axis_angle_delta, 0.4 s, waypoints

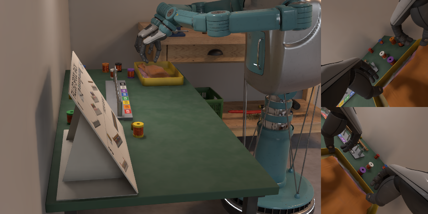R 601 -264 108, 1 0 -100, 98 19 1, 22, tips 15 28 124, 21 65 125, 4 65 125. L 599 -101 107, 0 0 -100, -100 8 0, 22, tips 15 -29 124, 21 -65 125, 4 -65 125. Base. Camera 892 1693 535, -18 -92 -34, -98 18 3

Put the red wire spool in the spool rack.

right position: 2.1 -1.6 0.4; rotation: -0.01 -0.10 -0.99 8.4; gripper: 5.1; thumb: 0.0 -1.5 0.0; index: 0.0 1.5 0.0; middle: 0.0 1.5 0.0
left position: -4.2 14.0 0.2; rotation: 0.03 -0.04 1.00 6.1; gripper: 5.0; thumb: 0.0 1.5 0.0; index: 0.0 -1.5 0.0; middle: 0.0 -1.4 0.0
base: 0.0 0.0 0.0
